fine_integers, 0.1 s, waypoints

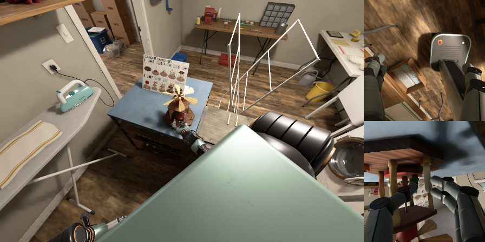R 506 -309 886, 85 -20 -49, 25 97 4, 21, tips 0 -20 146, 12 19 147, -12 18 147. L 225 256 925, 0 4 -100, -3 -100 -4, 126, tips 0 75 145, 12 -74 147, -12 -74 147. Base. Camera 108 -44 1598, 45 -35 -82, -61 -79 0
50629,-30868,88633,2846,20708,-1099,2120,0,-1994,14586,1151,1857,14671,-1152,1813,14690,22520,25591,92452,-31000,421,-64,12610,0,7514,14544,1151,-7408,14653,-1151,-7408,14653,0,0,0

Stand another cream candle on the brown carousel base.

48913,-32156,89031,3728,20862,-1395,2100,0,-1999,14580,1151,1863,14666,-1151,1821,14685,22488,25591,92463,-30992,421,-63,12610,0,7516,14543,1152,-7410,14652,-1152,-7410,14652,-1,-2,0
